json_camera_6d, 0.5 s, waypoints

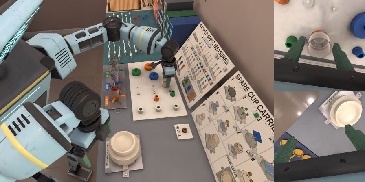R -118 166 568, 4 70 71, 41 -66 63, 110. L 164 -56 1039, 3 70 72, -9 -71 70, 62. Base. Camera 755, -4 -70 -71
{"right": {"position": [-0.118, 0.166, 0.568], "rotation": [-0.911, -0.268, 0.313, 0.410, -0.663, 0.626], "gripper": 0.110}, "left": {"position": [0.164, -0.056, 1.039], "rotation": [-0.995, 0.090, -0.039, -0.092, -0.711, 0.697], "gripper": 0.062}, "base": [0.000, 0.000, 0.000]}

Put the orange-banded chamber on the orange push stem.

{"right": {"position": [-0.118, 0.166, 0.568], "rotation": [-0.911, -0.268, 0.313, 0.410, -0.663, 0.626], "gripper": 0.110}, "left": {"position": [0.163, -0.066, 1.029], "rotation": [-0.995, 0.091, -0.040, -0.093, -0.711, 0.697], "gripper": 0.041}, "base": [0.000, 0.000, 0.000]}
